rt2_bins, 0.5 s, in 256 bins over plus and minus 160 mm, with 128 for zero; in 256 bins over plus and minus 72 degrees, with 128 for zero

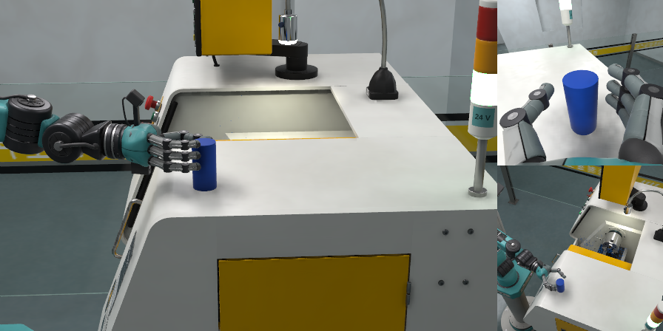R 508 -125 1421, 97 -25 -1, -25 -97 0, 59, tips 0 -38 122, 19 36 123, 0 36 123, -19 36 123. Camera 529 -1418 1871, 5 94 -35, 100 -5 -1

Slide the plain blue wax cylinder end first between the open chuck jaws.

0 129 128 128 128 128 128 155 128 136 128 128 119 128 128 119 128 128 119 128
